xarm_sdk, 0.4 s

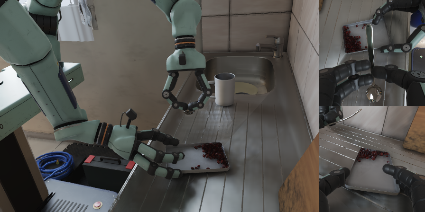R 683 -77 26, 87 28 -41, 35 -93 10, 86, tips 0 -59 177, 15 32 176, -15 66 177. L 697 47 92, 9 -39 -92, -98 -19 -1, 0, tips 0 11 159, 15 -11 161, -15 -8 160. Camera 865 -605 469, -32 82 -47, 94 31 -11
right.set_servo_cartesian([683.1, -77.0, 26.3, 166.8, -64.9, 32.7])
right.set_gripper_position(478)
right.move_thumb(0.0, -59.3, 176.9)
right.move_index(15.2, 31.9, 175.8)
right.move_middle(-15.2, 65.7, 177.2)
left.set_servo_cartesian([697.2, 46.8, 92.1, -179.3, -23.6, -79.2])
left.set_gripper_position(0)
left.move_thumb(0.0, 11.3, 158.6)
left.move_index(15.2, -10.9, 161.0)
left.move_middle(-15.2, -8.3, 160.0)

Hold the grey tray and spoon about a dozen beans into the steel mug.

right.set_servo_cartesian([730.5, -66.7, 26.7, 166.3, -64.5, 27.2])
right.set_gripper_position(395)
right.move_thumb(0.0, -34.9, 175.4)
right.move_index(15.2, 32.1, 175.7)
right.move_middle(-15.2, 29.8, 174.2)
left.set_servo_cartesian([677.3, 112.5, 64.3, -182.6, -8.6, -84.3])
left.move_thumb(0.0, 8.6, 155.7)
left.move_index(15.2, -10.0, 160.9)
left.move_middle(-15.2, -4.4, 157.7)
